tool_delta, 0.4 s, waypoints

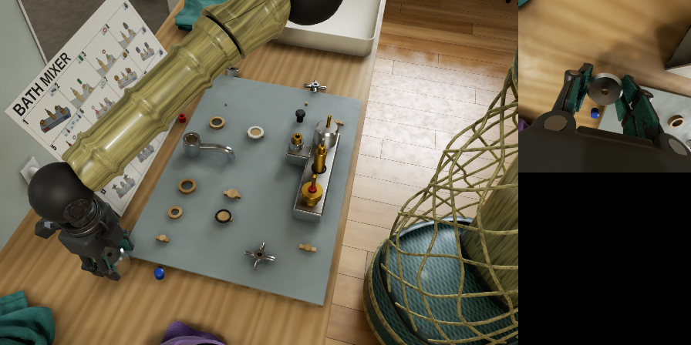R -268 751 408, 4 99 9, 26 -10 96, 48. Camera 797, 0 78 63, 100 0 0

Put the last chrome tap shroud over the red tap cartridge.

R394576454504501500490
